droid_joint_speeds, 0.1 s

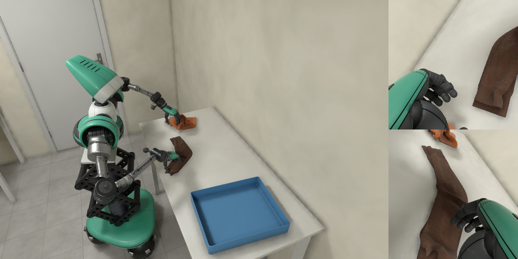R joints 10 68 -20 131 69 -50 -9, 393 -167 53, 5 8 -100, 61 79 10, 63, tips 15 8 124, 21 86 125, 4 86 125, -12 86 122, -28 89 109. L joints 55 79 -57 131 59 -52 33, 446 204 109, 4 -4 -100, -91 42 -6, 50, tips 15 -14 124, 21 -80 125, 4 -80 126, -12 -80 122, -27 -82 109. Torso joints 238. Base. Camera 375 -1350 1123, 12 81 -57, 99 -16 -3

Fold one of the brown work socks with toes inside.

[-0.02, -0.14, -0.13, -0.13, -0.14, 0.06, -0.08, 0.34, 0.000, 0.000, 0.000, 0.000, 0.000, 0.000, 0.000, 0.000, 0.000, 0.000, 0.000, 0.000, 0.000, 0.000, 0.000, 0.00, 0.00, 0.00, 0.00, 0.00, 0.00, 0.00, 0.47, 0.000, 0.000, 0.000, 0.000, 0.000, 0.000, 0.000, 0.000, 0.000, 0.000, 0.000, 0.000, 0.000, 0.000, 0.000, 0.000, 0.000, 0.000, 0.00]
